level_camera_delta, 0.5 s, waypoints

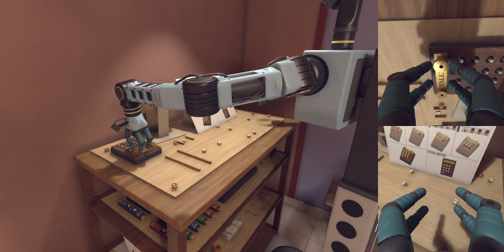R 391 269 1221, -76 61 24, 30 0 95, 48, tips 19 -32 131, 19 32 131, -19 32 131, -19 -31 131. L -187 350 777, 9 99 11, -75 0 66, 27, tips 18 22 131, 19 -22 131, -19 -22 131, -19 21 131. Base. Camera 418, 0 33 95, 100 0 0

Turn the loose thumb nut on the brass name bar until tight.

R500500500500500500499t500500500i500500500m500500500r500499500 L479500502500355500501t500500500i500500500m500500501r500500500 B500500500
